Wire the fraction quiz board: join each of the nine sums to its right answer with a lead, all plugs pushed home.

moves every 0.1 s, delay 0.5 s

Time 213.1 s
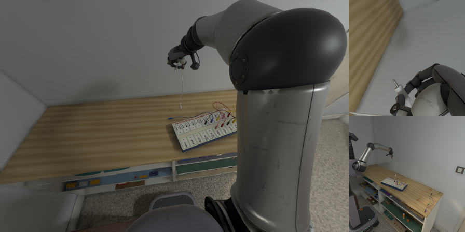C552 R504572374512591541404500529001t519528590i516546591m506538553r492536547e529517280 E492552

R466496474485493509500
R456497467482491509500t499515492
R449499462482489507500
R446504460483489504500e481504499
R447511461485488500500e476506500
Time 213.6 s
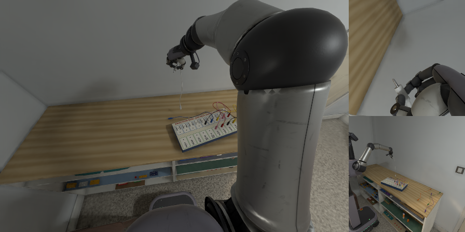C552 R502572372509592538404498528001t518528590i516546591m506538553r492536547e530517280 E492552

R452521464486488497500e475509502
R468534469487490495500e482510506
R490543476489493492500e494509508
R518543485493498489500
R539538494498502486500
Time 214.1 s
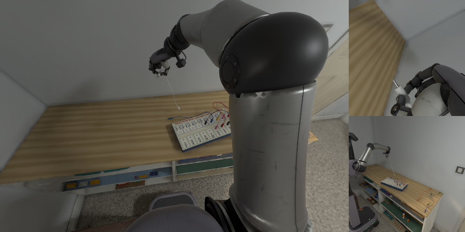C552 R483572358496599515401494516001t518528590i516546591m506538553r492536547e526518280 E492552

R552534500505505482500
R556532502511504478500e500491489
R557531502517501474500e498490485
R556532501520497471500e496490484
R555535500523492469500t499515492i504484488e494493485
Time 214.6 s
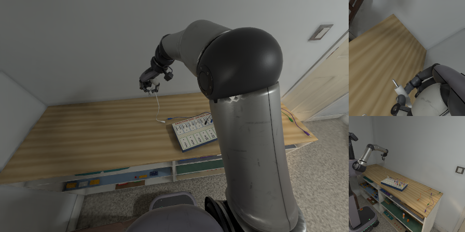C552 R477587347506600499400506505001t518528590i516546591m506538553r492536547e521521281 E492552

R554538498524487470500
R552541497523482473500
R551544496522479479500
R550546496521478490500
R548548496521481502500
